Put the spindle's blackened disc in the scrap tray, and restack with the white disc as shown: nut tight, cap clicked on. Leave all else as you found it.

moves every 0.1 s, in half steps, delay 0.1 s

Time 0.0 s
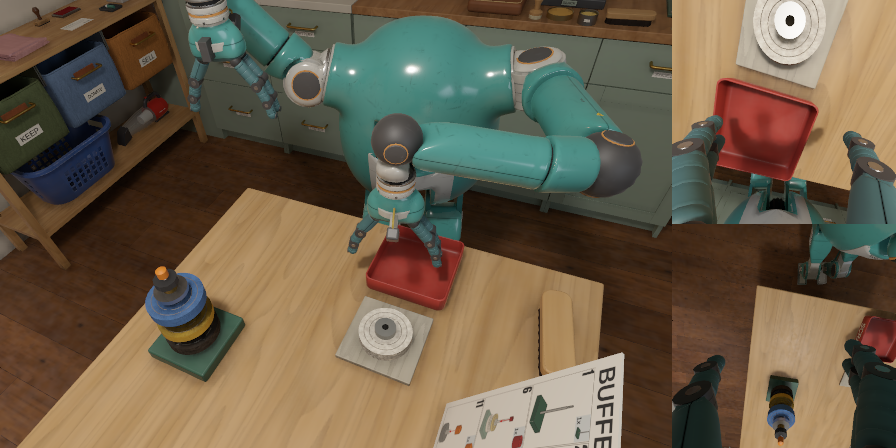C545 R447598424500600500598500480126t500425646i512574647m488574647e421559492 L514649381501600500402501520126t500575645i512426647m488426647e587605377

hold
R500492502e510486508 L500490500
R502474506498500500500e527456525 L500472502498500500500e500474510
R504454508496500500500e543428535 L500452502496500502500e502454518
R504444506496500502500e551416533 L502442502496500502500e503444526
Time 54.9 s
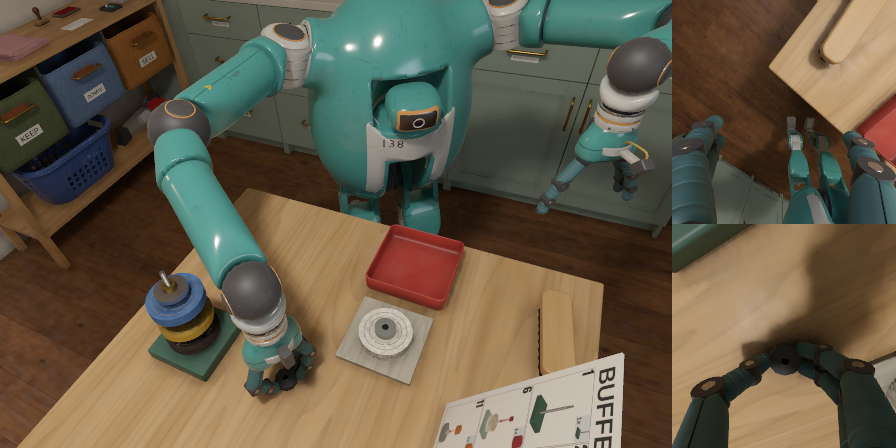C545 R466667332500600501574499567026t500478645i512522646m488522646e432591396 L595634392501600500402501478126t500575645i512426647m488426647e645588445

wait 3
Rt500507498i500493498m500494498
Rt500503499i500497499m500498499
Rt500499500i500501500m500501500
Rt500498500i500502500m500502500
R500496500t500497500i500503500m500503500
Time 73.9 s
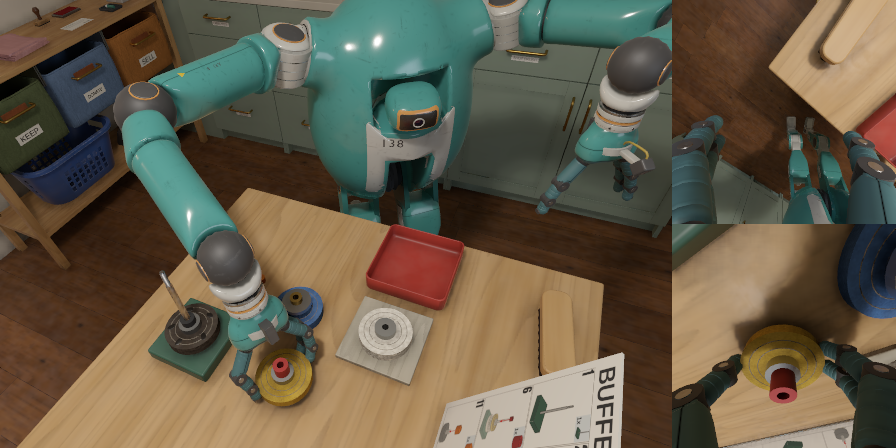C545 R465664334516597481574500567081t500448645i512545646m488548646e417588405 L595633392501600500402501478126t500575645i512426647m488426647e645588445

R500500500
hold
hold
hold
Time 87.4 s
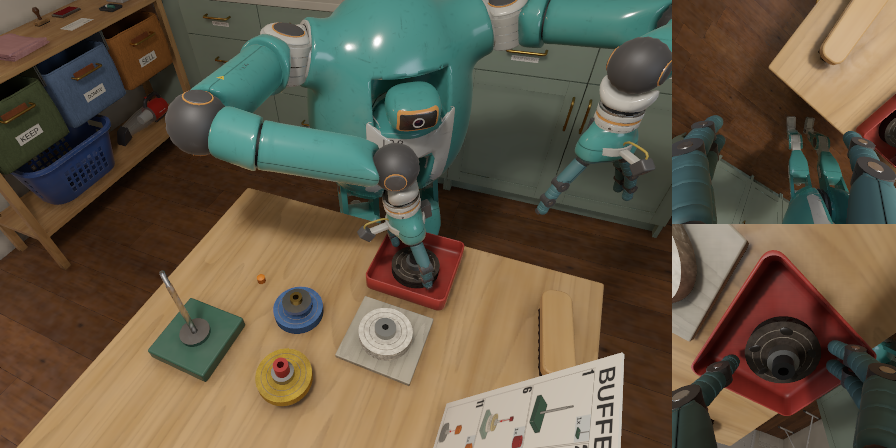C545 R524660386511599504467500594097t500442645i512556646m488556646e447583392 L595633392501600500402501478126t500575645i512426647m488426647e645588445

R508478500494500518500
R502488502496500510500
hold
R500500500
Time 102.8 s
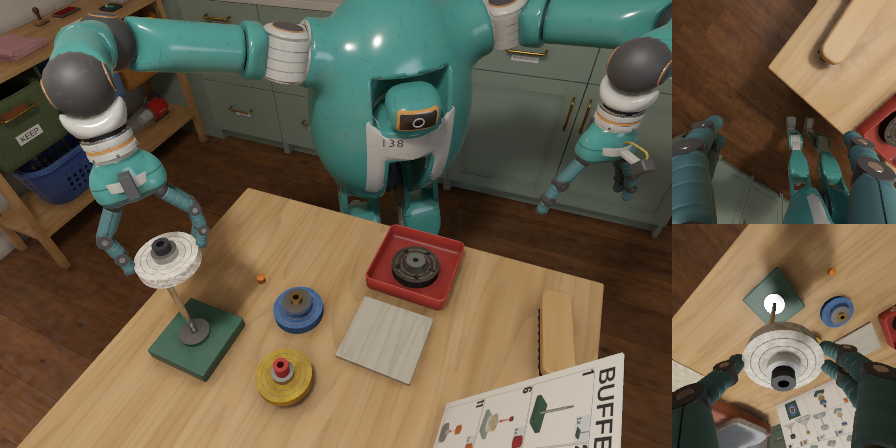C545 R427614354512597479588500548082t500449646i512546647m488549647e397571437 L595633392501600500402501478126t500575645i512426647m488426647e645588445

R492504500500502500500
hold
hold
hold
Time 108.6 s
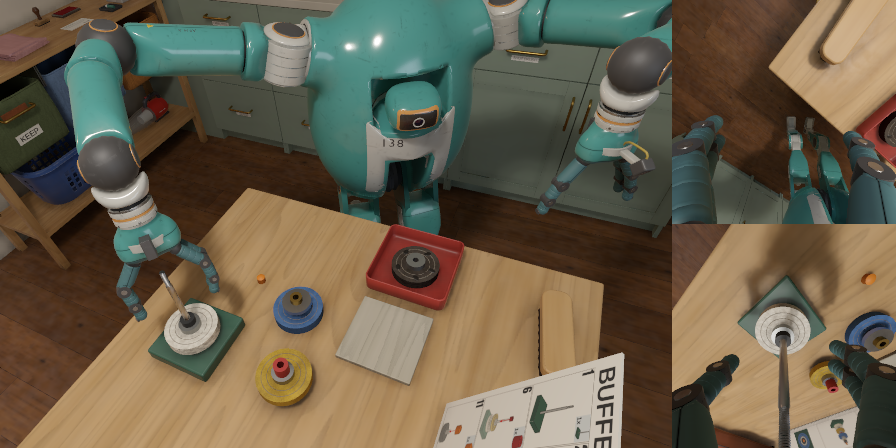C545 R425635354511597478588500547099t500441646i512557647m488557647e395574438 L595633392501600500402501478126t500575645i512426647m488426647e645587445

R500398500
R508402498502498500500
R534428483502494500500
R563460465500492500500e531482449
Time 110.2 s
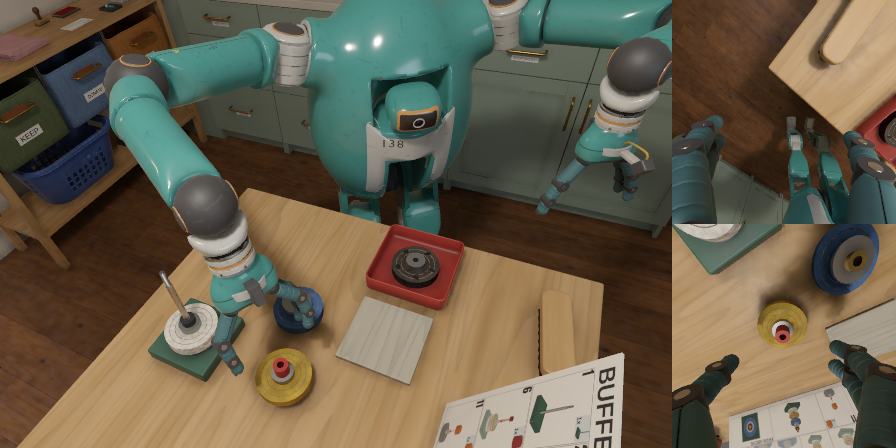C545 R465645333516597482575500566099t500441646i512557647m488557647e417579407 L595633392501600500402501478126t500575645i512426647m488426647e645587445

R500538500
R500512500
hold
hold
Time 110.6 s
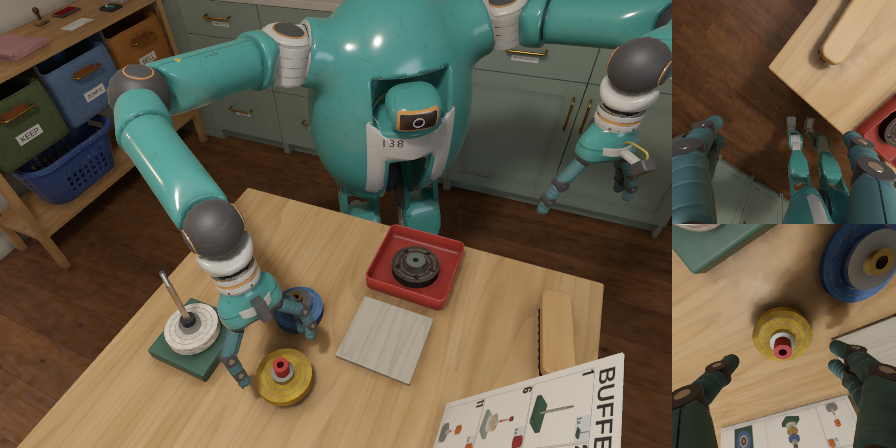C545 R465650334516597482574500567099t500441646i512557647m488557647e417581407 L595633392501600500402501478126t500575645i512426647m488426647e645588445

hold
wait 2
R498520498
R496542498
R498556498
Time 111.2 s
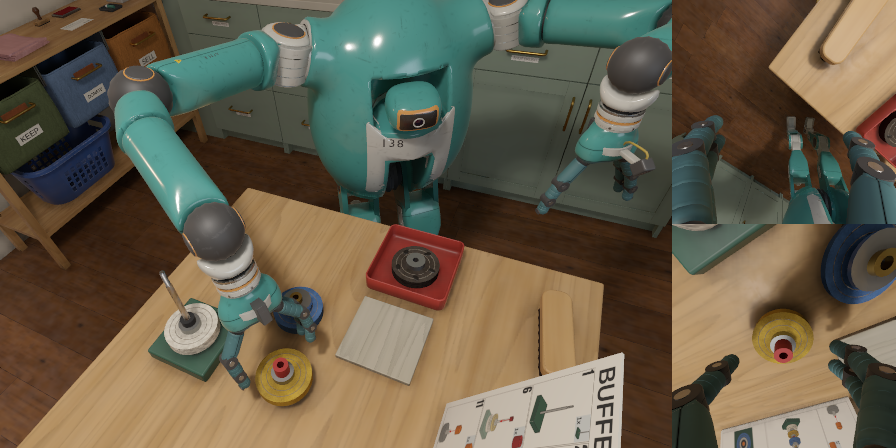C545 R465654333516597483574500567099t500441646i512557647m488557647e417583406 L595633392501600500402501478126t500575645i512426647m488426647e645588445

R500552498
R500540500
R500528500
R500514500
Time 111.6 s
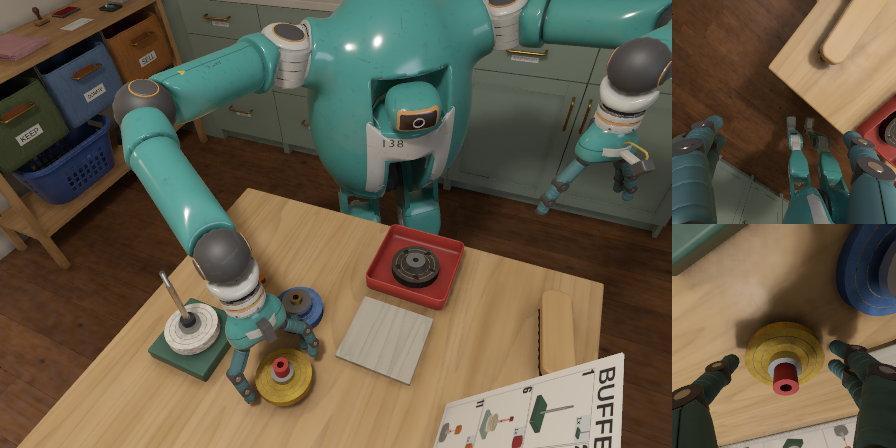C545 R465663333516597482574500567099t500441646i512557647m488557647e418587405 L595633392501600500402501478126t500575645i512426647m488426647e645588445

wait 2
Rt500505500i500496500m500496500
Rt500513500i500489500m500488500
Ri500489500m500488500
R500500500498498500500i500489500m500488500
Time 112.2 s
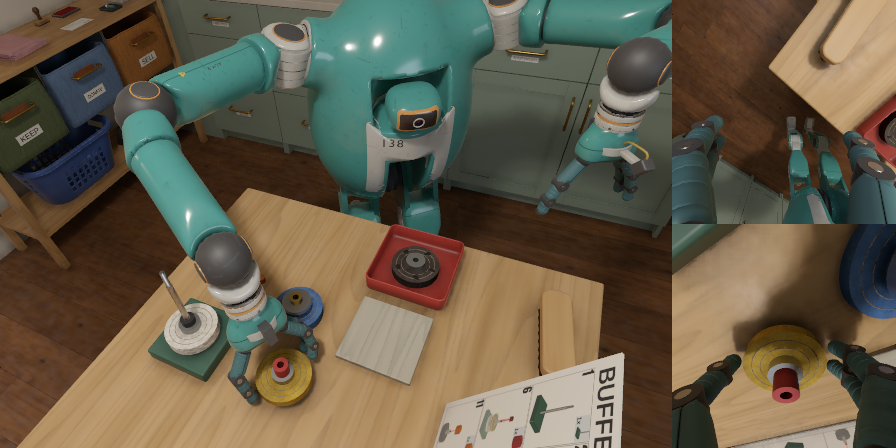C545 R465664333516597482574500567085t500449646i512551647m488551647e418587405 L595633392501600500402501478126t500575645i512426647m488426647e645588445

Rt500495500i500501500m500499500
Rt500499500i500500501m500496500
Rt500502500i500501500
Rt500506500i500495500m500493500
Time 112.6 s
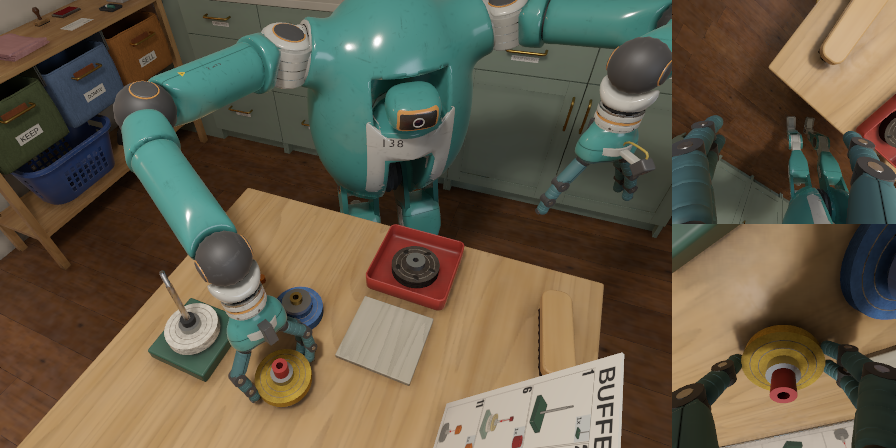C545 R465664333516597482574500568084t500448646i512548647m488549646e418587405 L595633392501600500402501478126t500575645i512426647m488426647e645588445

Rt500506500i500494499m500493500
Rm500492500
R500494500t500506500
R500466500502502500500
R500432500500504500500
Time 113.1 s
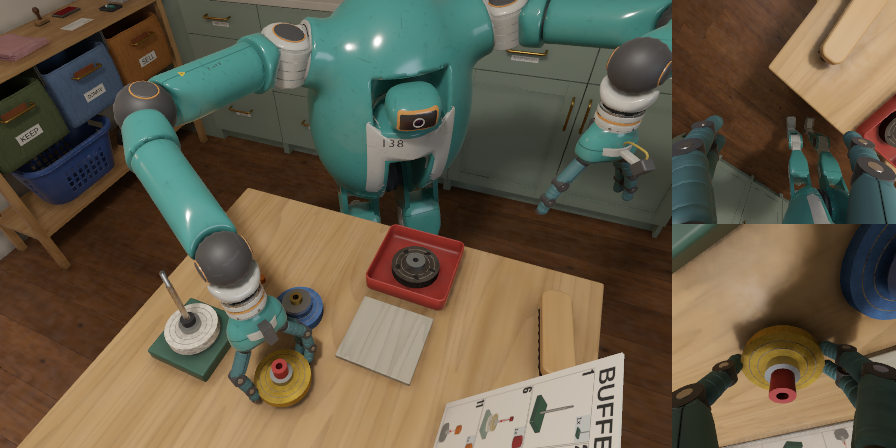C545 R465663333516597482574500567081t500448646i512545646m488548646e418586406 L595633392501600500402501478126t500575645i512426647m488426647e645588445

R500406500500506500500
R502394502500508500500
R500390502500510500500e502454512
R496392504500510500500e502454512
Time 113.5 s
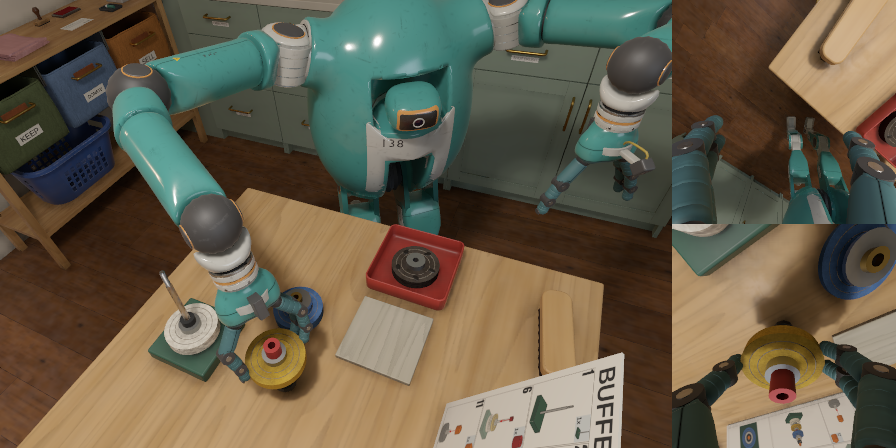C545 R465642333515597481577500563081t500448646i512545646m488548646e417577408 L595633392501600500402501478126t500575645i512426647m488426647e645587445

R482394510502510500500
R466404519502510500500
R443416529500508500500
R423440540500508500500
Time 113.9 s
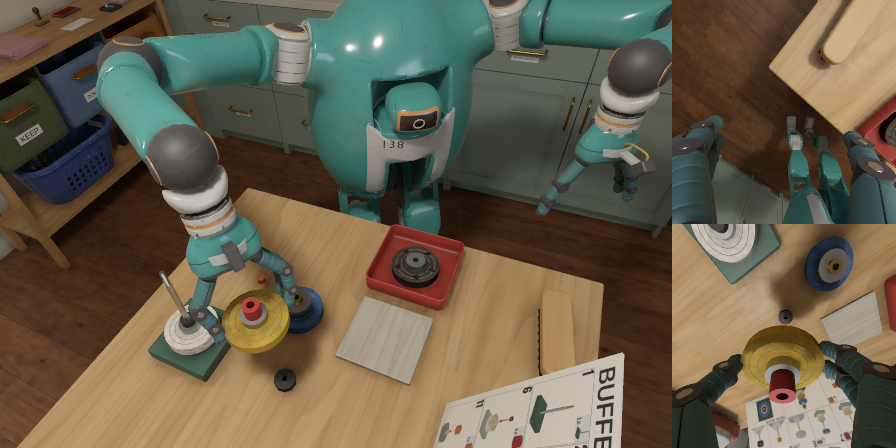C545 R459620336514597480582500557081t500448646i512545646m488548646e413570414 L595633391501600500402501478126t500575645i512426647m488426647e645588445

R411466546500510500500
R405484548500510500500
R403496550500510500500
R405502548500508500500
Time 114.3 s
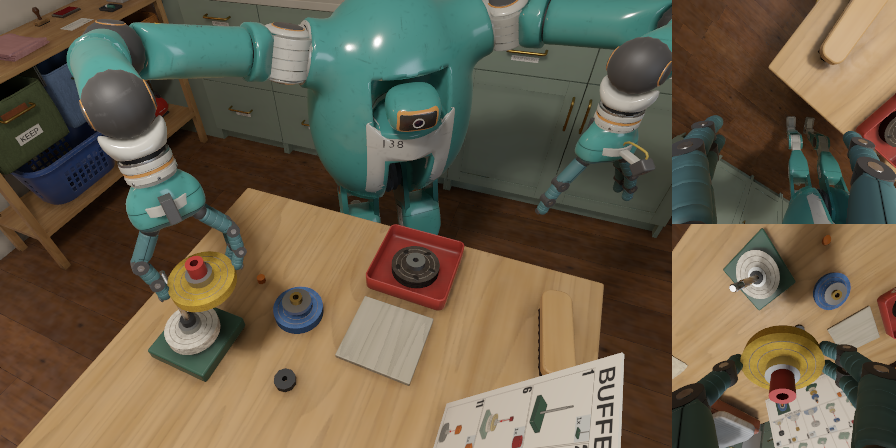C545 R440613346512597479586500551081t500448646i512545646m488548646e402570429 L595633392501600500402501478126t500575645i512426647m488426647e645588445

R425514538502506500500
R449524525502506500500
R476518511
hold
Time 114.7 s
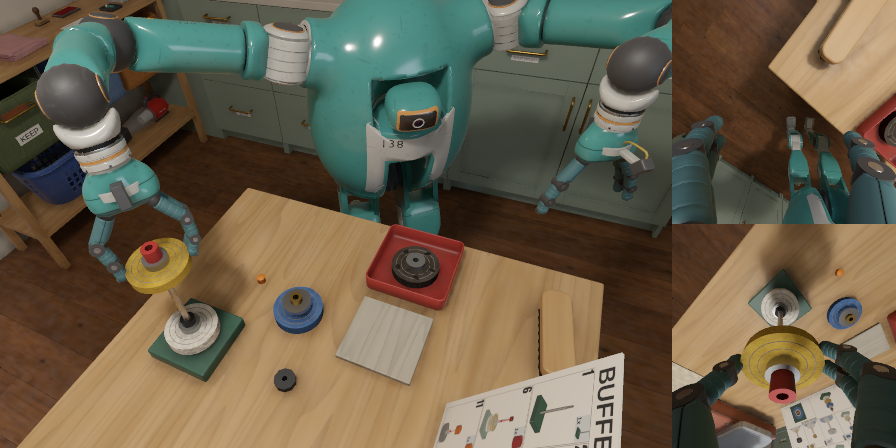C545 R425617354512597479588500547081t500448646i512545646m488548646e397572437 L595633392501600500402501478126t500575645i512426647m488426647e645588445

hold
hold
R500500500
hold
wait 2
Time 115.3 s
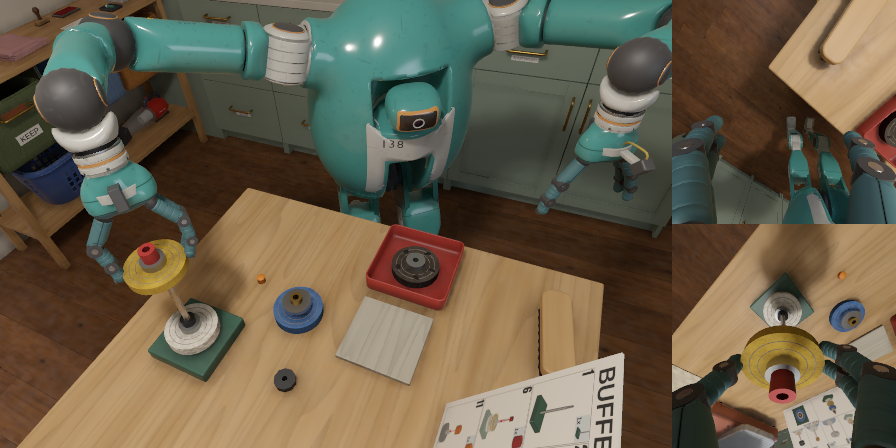C545 R425617354512597479588500547081t500448646i512545646m488548646e397571437 L595633392501600500402501478126t500575645i512426647m488426647e645588445

hold
R500502500
R502506502
R502508504500500502500
R500510502
R500510500
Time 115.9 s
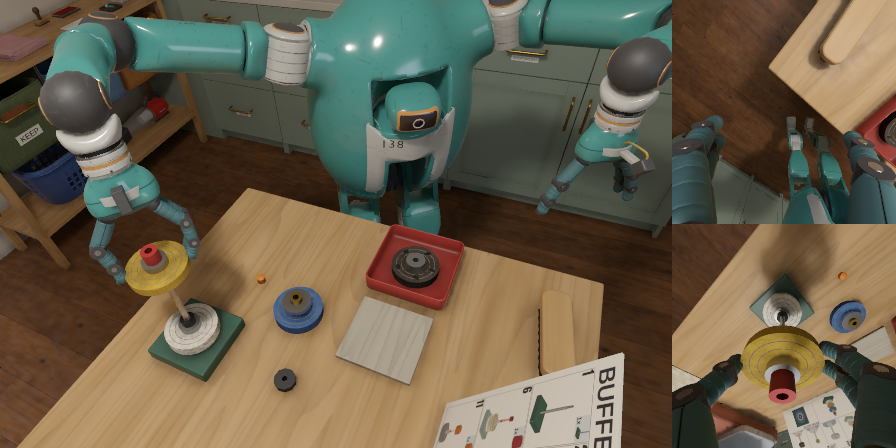C545 R425619354511597479588501547081t500448646i512545646m488548646e396572438 L595633392501600500402501478126t500575645i512426647m488426647e645588445

R500510500
R500510500
R500510500
R500510500
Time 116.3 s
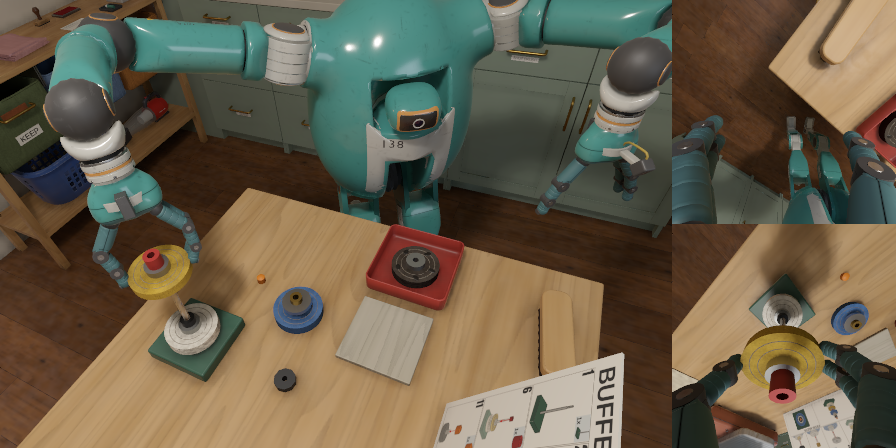C545 R425621354511597479588501547081t500448646i512545646m488548646e396572438 L595633392501600500402501478126t500575645i512426647m488426647e645588445

R500512500
R500512500
R500510500
R500510500
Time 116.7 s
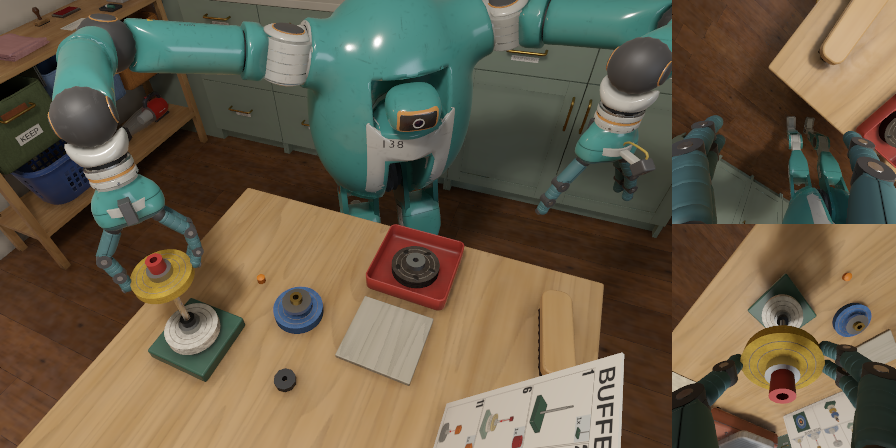C545 R425623354511597479588501547081t500448646i512545646m488548646e396572438 L595633392501600500402501478126t500575645i512426647m488426647e645588445

R500512500
R500510500
R500510500
R500510500
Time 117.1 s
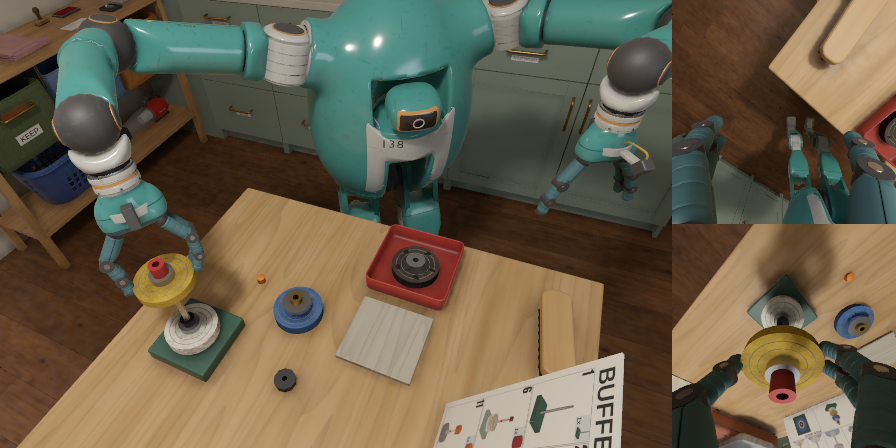C545 R425626354511597479588500547081t500448646i512545646m488548646e396573438 L595633392501600500402501478126t500575645i512426647m488426647e645588445

R500510500
R500508500
hold
hold
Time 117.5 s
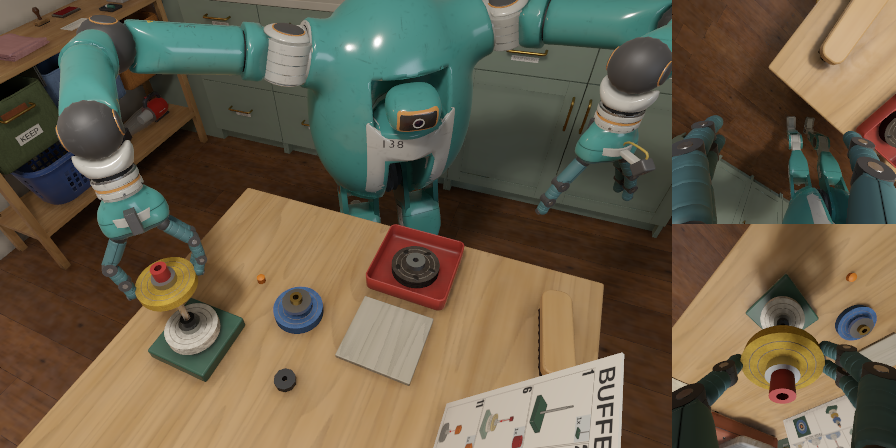C545 R425628354511597479588500547081t500448646i512545646m488548646e396573438 L595633392501600500402501478126t500575645i512426647m488426647e645588445

hold
R500514500
R500530500
R500538500
R500540500
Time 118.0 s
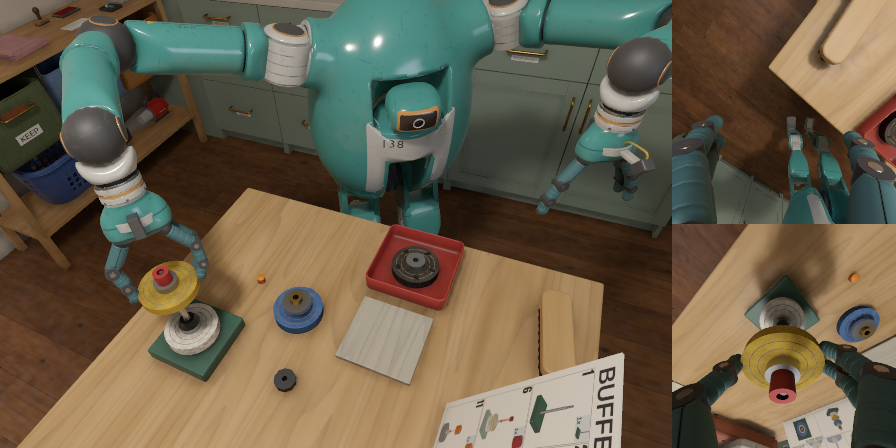C545 R425632354511597479588500547081t500448645i512545646m488548646e395574438 L595633392501600500402501478126t500575645i512426647m488426647e645588445

R500550500
R498560498
R498558498498500500500
R500548500
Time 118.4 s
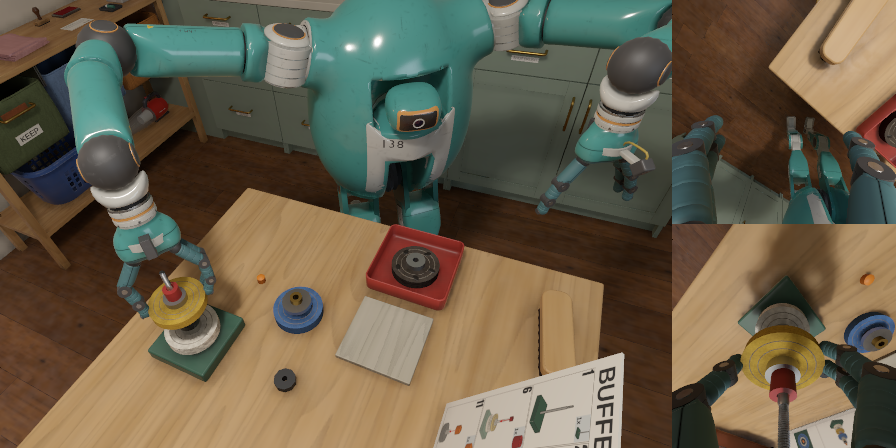C545 R425643354511597479588500547081t500449645i512545646m488548646e395576437 L595633392501600500402501478126t500575645i512426647m488426647e645588445

R500532500
R498518498
hold
R500502500
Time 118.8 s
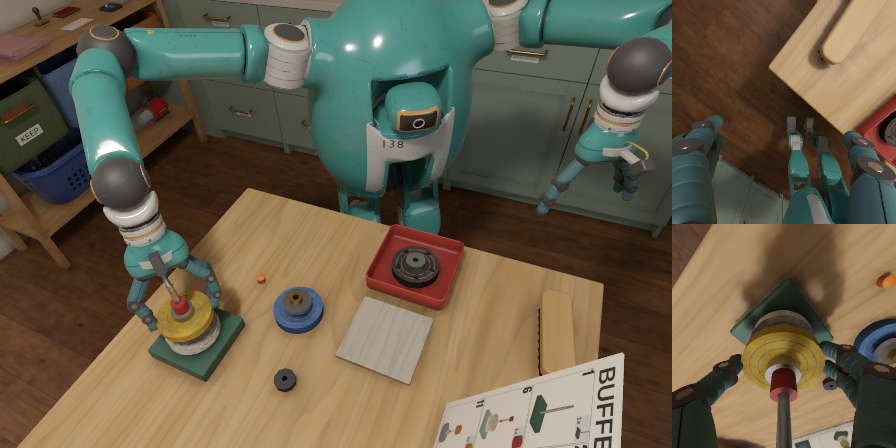C545 R425649354511597478588501547081t500449645i512546646m488548646e395577436 L595633392501600500402501478126t500575645i512426647m488426647e645588445

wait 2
Rt500504500i500497500m500494500
Rt500501500i500499500m500498500
Rt500499500i500501500m500501500
R498500498t500498500i500502500m500502500
R498496498t500497500i500504500m500503500
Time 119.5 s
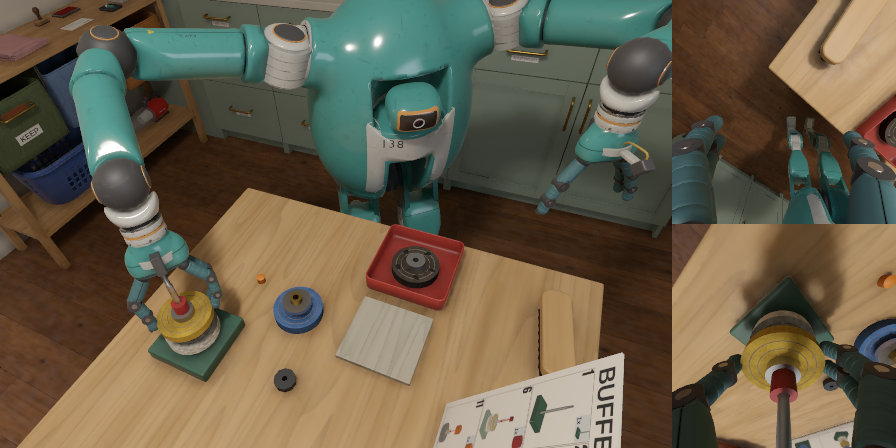C545 R425650354511597478588501547083t500447645i512546646m488549646e395577436 L595633392501600500402501478126t500575645i512426647m488426647e645588445

R500486500t500496500i500505500m500504500
R502462500t500494500i500510500m500508500
R502436502m500506500
R500412502t500498500e504480510
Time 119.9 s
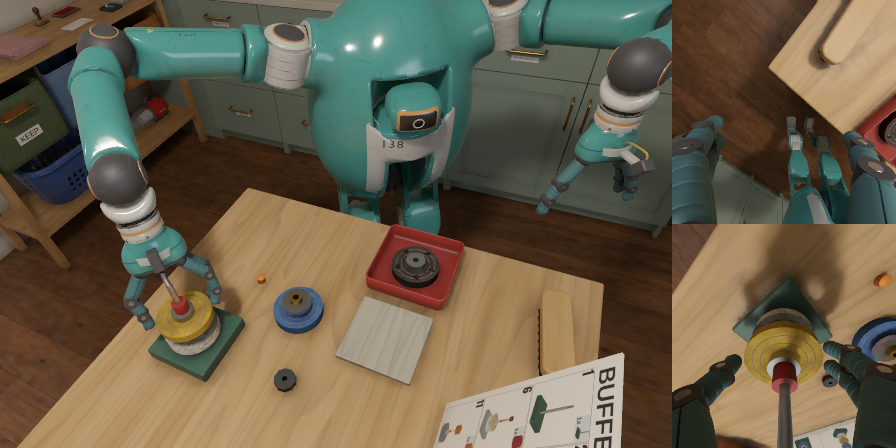C545 R425644354511597478588501547095t500442645i512554647m488555646e395575438 L595633392501600500402501478126t500575645i512426647m488426647e645588445

R500398502i500502500
R502392500
R506400502504498500500
R536424509506492502500
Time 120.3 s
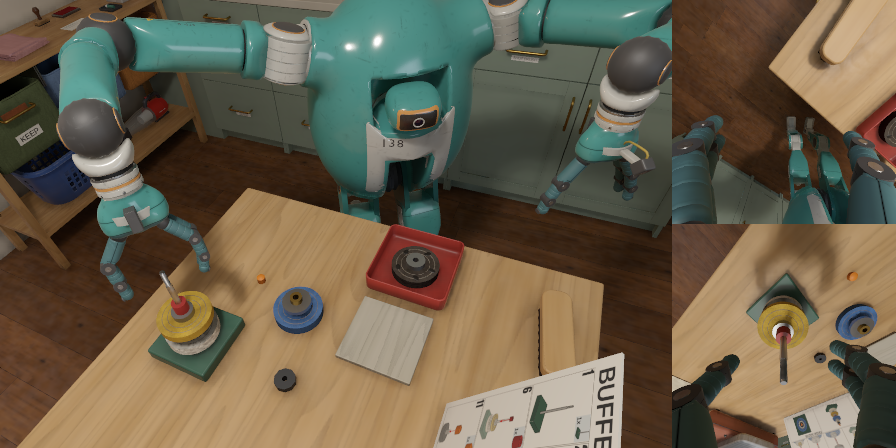C545 R425622355511597478588501547098t500442645i512557647m488557646e396571438 L595633392501600500402501478126t500575645i512426647m488426647e645588445

R570454516508484504500
R594478522508480506500
R603494524508482506500
R605508524508482506500e531486457
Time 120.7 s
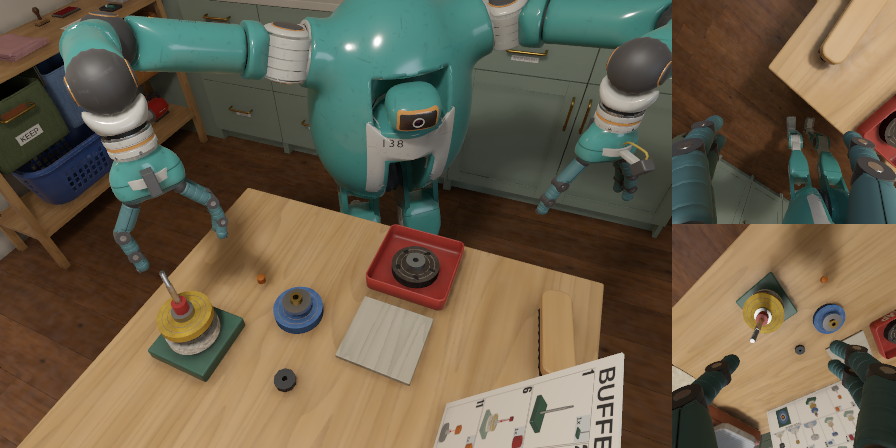C545 R441612358510598484582501557099t500442645i512558647m488557646e401569431 L595633392501600500402501478126t500575645i512426647m488426647e645588445

R601518524508480506500e533486459
R594538522508480506500
R582560520508482506500
R560582513508482506500
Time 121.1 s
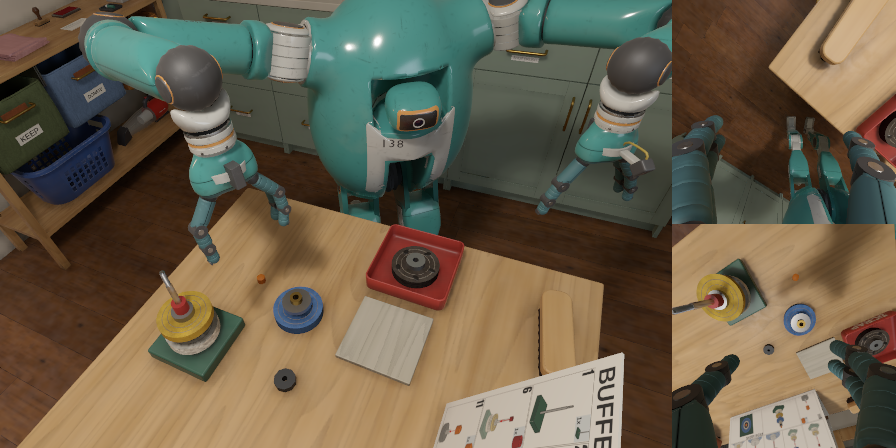C545 R463619363506599491573502568099t500442645i512558647m488557646e408568421 L595633392501600500402501478126t500575645i512426647m488426647e645588445

R538596507508482504500
R518606502508480506500
R506604500506482506500
R500592500504486504500e510524480
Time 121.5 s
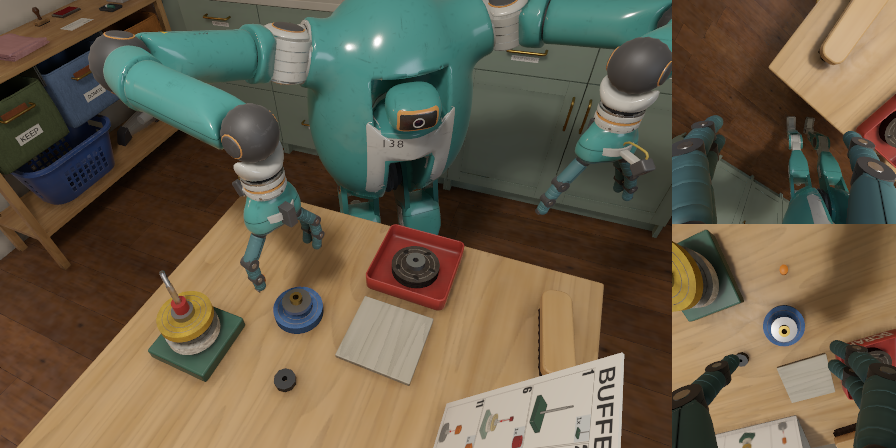C545 R470640365502600498563501578099t500442645i512558647m488557646e412575414 L595633392501600500402501478126t500575645i512426647m488426647e645588445

R498572500502490504500
R500540500500494502500
hold
hold
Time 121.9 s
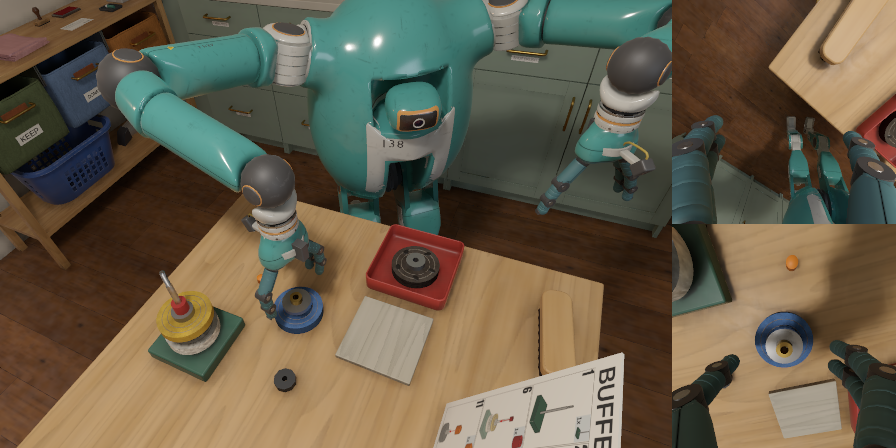C545 R470653365500600499558501582099t500442645i512558647m488557646e413577411 L595633392501600500402501478126t500575645i512426647m488426647e645588445

hold
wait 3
R498522500502500500500
R498544500
R498554500
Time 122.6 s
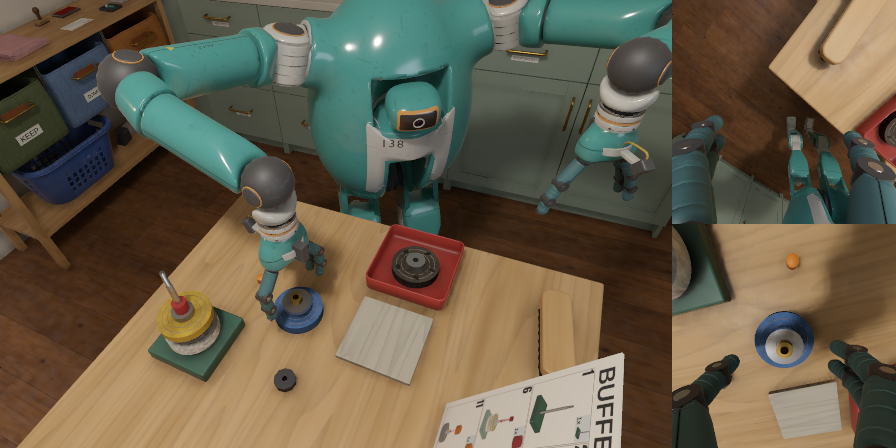C545 R469656365500600500558500582099t500442645i512558647m488557646e414579411 L595633392501600500402501478126t500575645i512426647m488426647e645588445

R500550500
R500540500
R500528502
R500514500
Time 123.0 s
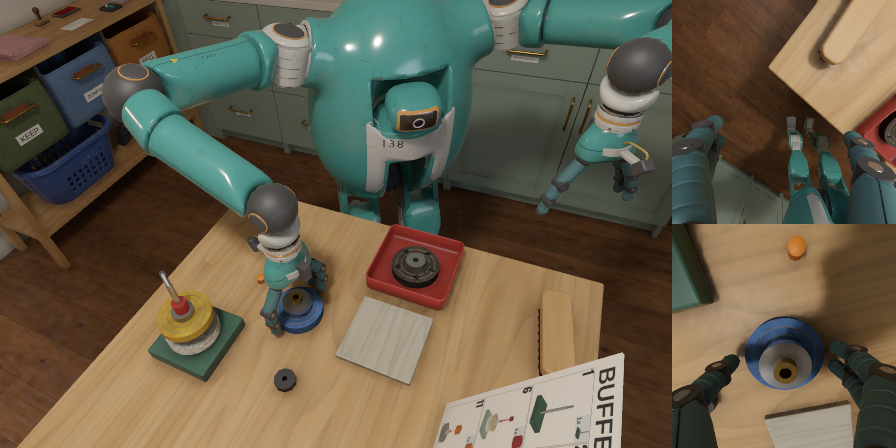C545 R469666365500600500558500582099t500442645i512558647m488557646e414583409 L595633392501600500402501478126t500575645i512426647m488426647e645588445

hold
hold
hold
Rt500509500i500491500m500491500
Rt500513500i500488500m500487500
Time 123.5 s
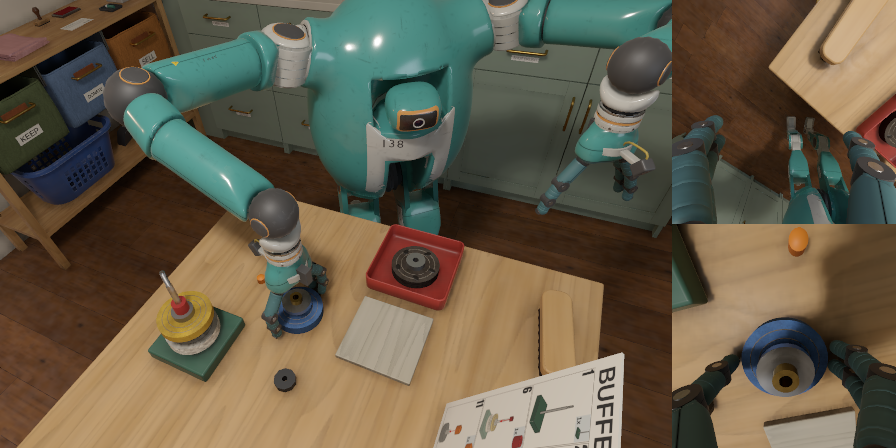C545 R469667365500600500558500582096t500443645i512556647m488556646e414583409 L595633392501600500402501478126t500575645i512426647m488426647e645588445

Ri500488500m500487500
R500500500500498500500t500504500i500499500m500499500
Rt500497500i500498500m500498500
Rt500501501i500495501m500495501
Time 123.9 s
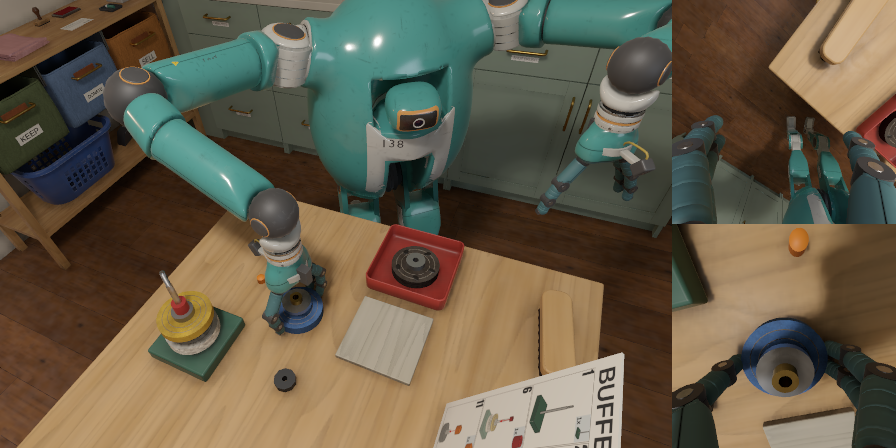C545 R469667365500600500557500582084t500449646i512550646m488550646e414583409 L595633392501600500402501478126t500575645i512426647m488426647e645588445

Rt500502501
Rt500507500i500493500m500492500
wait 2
R500470500500504500500t500507500m500494500
R500436500500508500500i500495500
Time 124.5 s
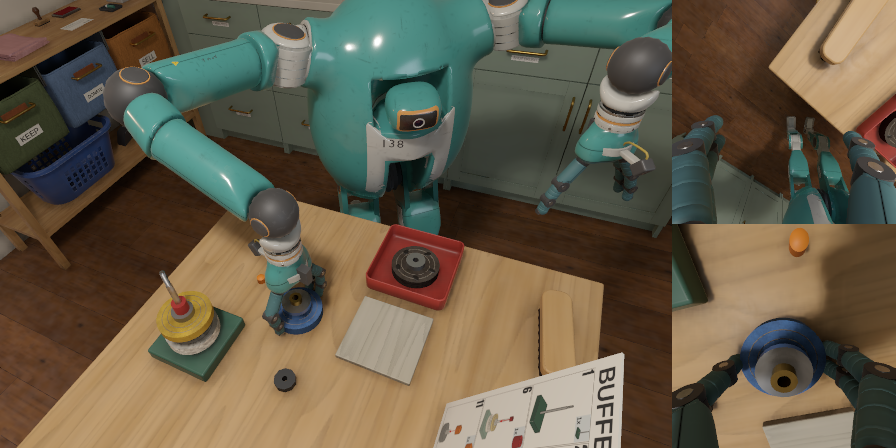C545 R469666365500600500557500582082t500448646i512548647m488547647e414582409 L595633392501600500402501478126t500575645i512426647m488426647e645588445

R502412500500510500500
R500400500500514500500
R500394500500516500500e500458516
R500396500500516500500e502460514
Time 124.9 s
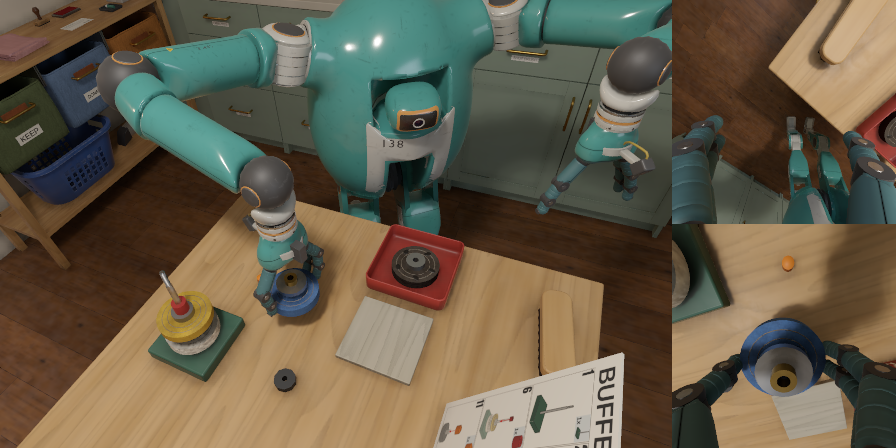C545 R469647365500600500565500576083t500448646i512548647m488547647e413574413 L595633392501600500402501478126t500575645i512426647m488426647e645588445

R496398498502514500500e502468512
R486400496502514500500e502470512
R468406489500516500500
R448420485500516500500
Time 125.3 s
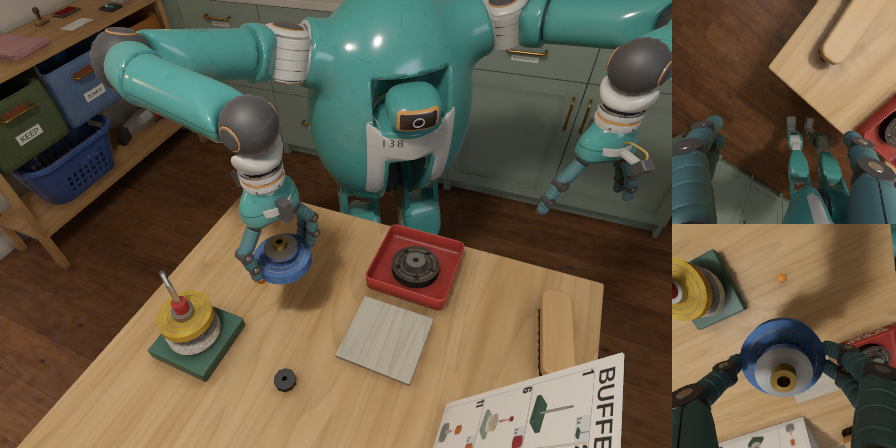C545 R467624364500600500573500569082t500448646i512548647m488547647e412568416 L595633392501600500402501478126t500575645i512426647m488426647e645588445

R428438478500516500500
R415458474500516500500
R407480470500516502500
R403492470500516502500
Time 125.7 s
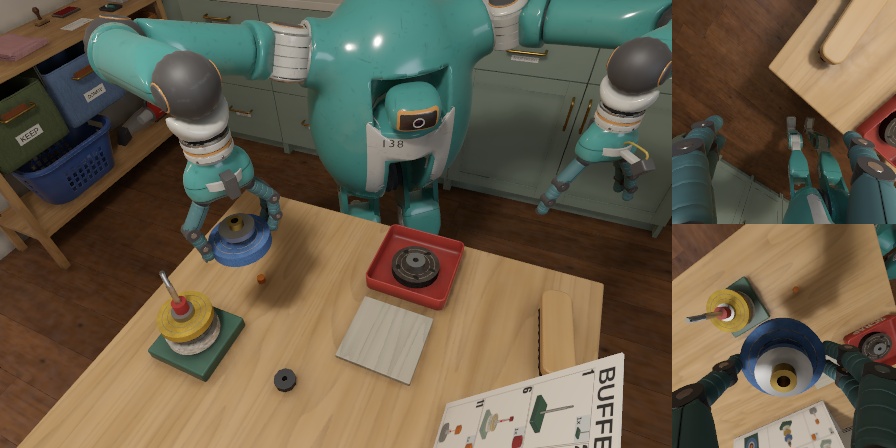C545 R451613359501600500581500559082t500448646i512548647m488547647e409567421 L595633392501600500402501478126t500575645i512426647m488426647e645588445

R403498470500516502500
R407502472500514500500
R429512476500512500500
R452522485500510502500
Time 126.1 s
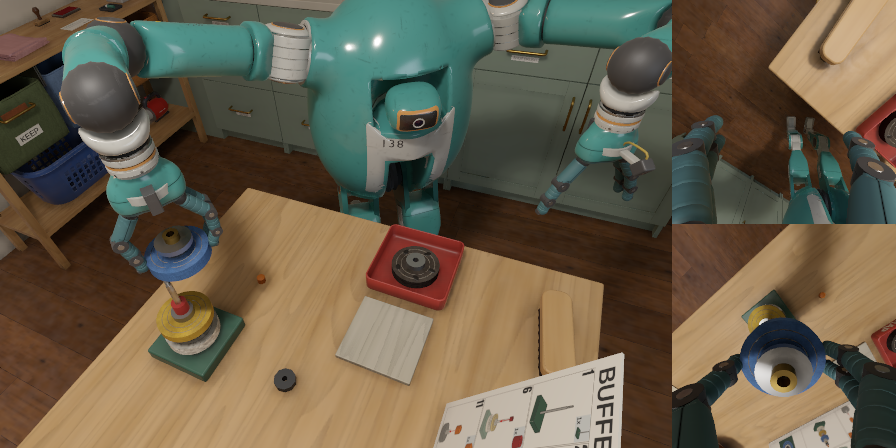C545 R430613353501600500587499549082t500448646i512548647m488547647e406569422 L595633392501600500402501478126t500575645i512426647m488426647e645588445

R478518493
R494506498
hold
hold
